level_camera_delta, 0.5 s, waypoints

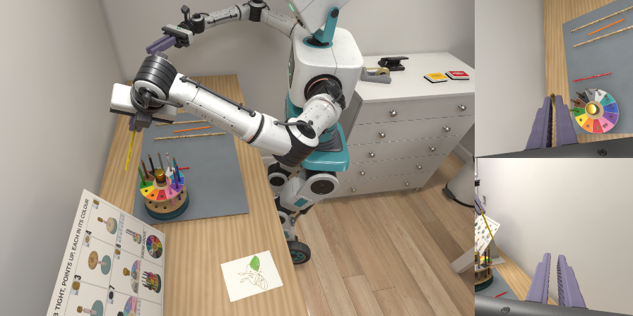R -315 459 1015, -59 10 -80, -81 -1 59, 13. L -252 447 551, -44 78 45, 90 39 20, 7. Base. Camera 1640, 1 71 70, 100 -2 0

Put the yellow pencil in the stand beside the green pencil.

R500500500 L490579461536472465493 B500500500
